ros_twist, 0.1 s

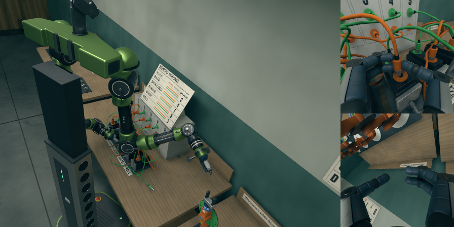R 221 -698 365, 2 -62 -78, 68 58 -45, 29, tips 0 -24 129, 12 23 131, -12 23 130. L 336 -2 111, 65 -75 -11, -76 -63 -17, 11, tips 0 15 127, 12 -14 130, -12 -12 130. Base. Camera -674 -961 1359, 69 42 -59, 59 -80 11

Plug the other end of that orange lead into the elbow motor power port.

right_twist: {linear: {x: 0.000, y: 0.000, z: 0.000}, angular: {x: 0.00, y: 0.00, z: 0.00}}
right_gripper: {position: 0.029}
right_thumb: {thumb_x: 0.000, thumb_y: 0.000, thumb_z: 0.000}
right_index: {index_x: 0.000, index_y: 0.000, index_z: 0.000}
right_middle: {middle_x: 0.000, middle_y: 0.000, middle_z: 0.000}
left_twist: {linear: {x: 0.003, y: -0.001, z: -0.004}, angular: {x: 0.00, y: 0.00, z: 0.00}}
left_gripper: {position: 0.000}
left_thumb: {thumb_x: 0.000, thumb_y: 0.000, thumb_z: 0.000}
left_index: {index_x: 0.000, index_y: 0.000, index_z: 0.000}
left_middle: {middle_x: 0.000, middle_y: 0.009, middle_z: -0.007}
cmd_vel: {linear: {x: 0.000, y: 0.000}, angular: {z: 0.00}}
